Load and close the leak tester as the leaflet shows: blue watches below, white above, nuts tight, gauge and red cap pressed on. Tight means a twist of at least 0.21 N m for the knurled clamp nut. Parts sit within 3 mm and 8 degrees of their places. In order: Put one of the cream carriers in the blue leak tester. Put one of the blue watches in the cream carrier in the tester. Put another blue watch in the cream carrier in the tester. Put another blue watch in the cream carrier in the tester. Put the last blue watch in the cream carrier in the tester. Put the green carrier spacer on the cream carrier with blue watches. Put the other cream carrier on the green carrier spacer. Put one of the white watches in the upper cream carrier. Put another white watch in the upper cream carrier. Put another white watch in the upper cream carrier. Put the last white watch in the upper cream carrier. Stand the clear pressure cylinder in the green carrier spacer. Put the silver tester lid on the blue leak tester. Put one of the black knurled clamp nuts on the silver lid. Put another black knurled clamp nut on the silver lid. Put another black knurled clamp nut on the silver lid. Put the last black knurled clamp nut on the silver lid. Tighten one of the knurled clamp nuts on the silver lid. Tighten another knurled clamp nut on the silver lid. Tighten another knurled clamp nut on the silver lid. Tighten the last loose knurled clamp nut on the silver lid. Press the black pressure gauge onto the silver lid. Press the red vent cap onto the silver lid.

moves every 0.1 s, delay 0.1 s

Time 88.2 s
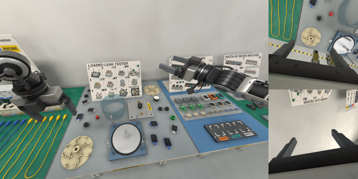C539 R537538350428495569431508428110e627544259 L425578301500600500597500524110e376530249 E492540

R465480470533478490500e492512516
R464493465532477487500
R466503463531476484500
R469515463528475481500
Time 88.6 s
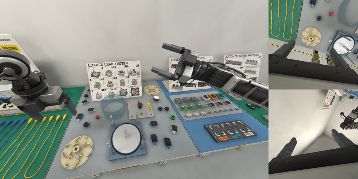C539 R522530337407482533463555425110e623548266 L425578301500600500597500524110e376530249 E492540

R474526464526475479500
R481534467524476477500
R489541473522478475500
R496545480521480473500e490492519
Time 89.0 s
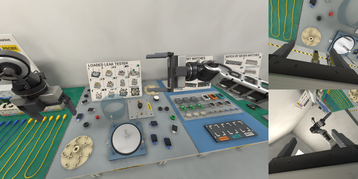C539 R512543322401509494511585449110e619548275 L425577301500600500597500524110e376530249 E492540

R504546487519481471500e490490519
R512545495517483470500e491488518
R519543502516486471500e491487516
R525537507515488471500e492486514
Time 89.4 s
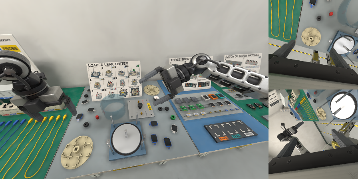C539 R515563317419553478557580482110e615544283 L425578301500600500597500524110e376530249 E492540

R529531511513490471500e492487513
R531525515512492472500e492488512
R532519518511494474500e492487511
R532513518510495476500e492487510
